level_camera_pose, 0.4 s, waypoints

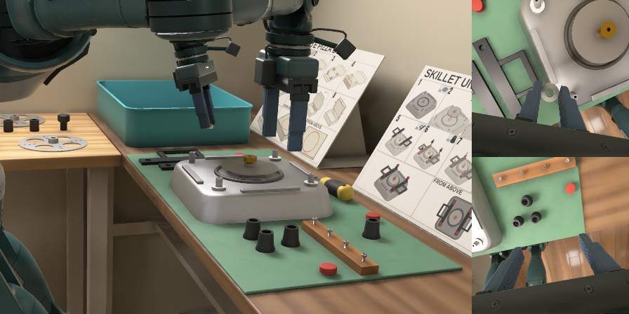R 81 236 1044, -1 100 0, 36 0 -93, 80. L -41 307 1454, 27 96 -8, -28 0 -96, 25. Base. Camera 1241, 1 25 97, 100 -6 0
R520559511499600500536500407080 L490577613527596492472500404025 B500500500

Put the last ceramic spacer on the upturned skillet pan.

L483577601527596489461500408000
